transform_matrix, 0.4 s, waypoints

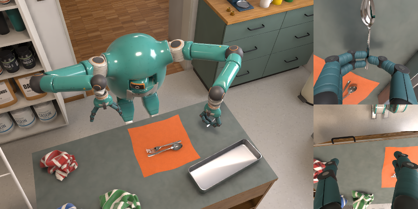R 359 -252 1006, 0 0 -100, 0 100 0, 126, tips 0 -75 146, 12 74 147, -12 74 147. L 513 259 917, -1 0 -100, 87 49 -1, 2, tips 0 13 130, 12 -6 130, -12 -6 130. Base. Camera 1274 -280 2101, -62 20 -76, 32 95 -1
right matrix: -1.000 0.000 0.002 0.359 0.000 1.000 -0.001 -0.252 -0.002 -0.001 -1.000 1.006; gripper: 0.126; thumb: 0.000 -0.075 0.146; index: 0.012 0.074 0.147; middle: -0.012 0.074 0.147
left matrix: -0.488 0.873 -0.006 0.513 0.873 0.488 -0.002 0.259 0.001 -0.006 -1.000 0.917; gripper: 0.002; thumb: 0.000 0.013 0.130; index: 0.012 -0.006 0.130; middle: -0.012 -0.006 0.130
base: 0.000 0.000 0.000

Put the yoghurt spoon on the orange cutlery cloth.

left matrix: -0.314 0.949 -0.010 0.543 0.949 0.314 0.001 0.112 0.004 -0.009 -1.000 0.925; gripper: 0.000; thumb: 0.000 0.007 0.125; index: 0.012 -0.004 0.129; middle: -0.012 -0.004 0.130
